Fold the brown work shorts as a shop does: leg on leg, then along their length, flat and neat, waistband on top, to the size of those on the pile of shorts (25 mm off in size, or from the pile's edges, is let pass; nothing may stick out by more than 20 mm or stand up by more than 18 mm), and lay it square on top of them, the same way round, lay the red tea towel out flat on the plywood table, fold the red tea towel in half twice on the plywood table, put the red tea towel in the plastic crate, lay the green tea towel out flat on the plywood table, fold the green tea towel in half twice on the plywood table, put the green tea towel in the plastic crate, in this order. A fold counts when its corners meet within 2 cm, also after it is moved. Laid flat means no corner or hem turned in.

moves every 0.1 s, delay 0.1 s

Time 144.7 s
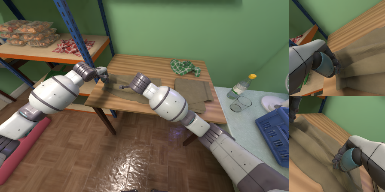C551 R491638373500599514503486599000t520550654i531565656m505560653e585627285 L427639395500599514498514401000t518453654i529439654m504441654e362601266 E500552

L500500505497501500500t506470488i499515493m502504497
L501499506496500500500t504494496i500494500m501488500
L501499506496500500500t504515499i502477500m501480501
L500500506496500500500t504521500i503475500m501477501e503494511
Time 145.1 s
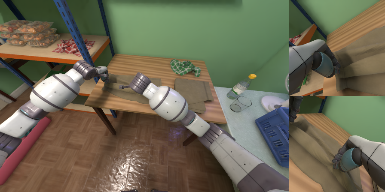C551 R491638373500599514503486599000t520550654i531565656m505560653e585627285 L428639396500599510497510401000t517453653i527437654m505436654e363600268 E500552

L500499506496500500500t502521501i502477499m501482500
L500499505496500500500t500509501i500491500m500490500
L501501502i500498500
L501503501
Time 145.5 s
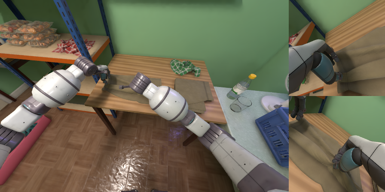C551 R491638373500599514503486599000t520550654i531565656m505560653e585627285 L428639398500600505497505400041t521473653i530410654m506412654e365598272 E500552

L500505500t500499500
L500507500
L500508500
L500508500
